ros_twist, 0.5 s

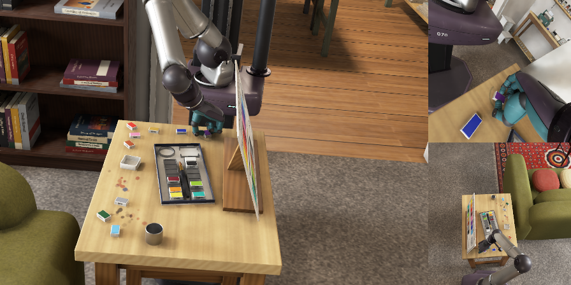R 340 30 -1, 0 0 -100, -54 84 0, 6, tips 17 31 106, 18 61 108, 7 43 72, -10 41 64, -21 39 58. Base. Camera 1713 166 818, -85 -7 -52, -13 99 9

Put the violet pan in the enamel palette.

twist: {linear: {x: 0.044, y: -0.012, z: 0.048}, angular: {x: 0.00, y: 0.00, z: -0.36}}
gripper: {position: 0.000}
thumb: {thumb_x: 0.002, thumb_y: 0.005, thumb_z: -0.001}
index: {index_x: 0.000, index_y: -0.004, index_z: -0.001}
middle: {middle_x: 0.000, middle_y: 0.000, middle_z: -0.009}
ring: {ring_x: 0.000, ring_y: 0.000, ring_z: -0.008}
little: {little_x: 0.001, little_y: 0.000, little_z: -0.006}
cmd_vel: {linear: {x: 0.000, y: 0.000}, angular: {z: 0.000}}
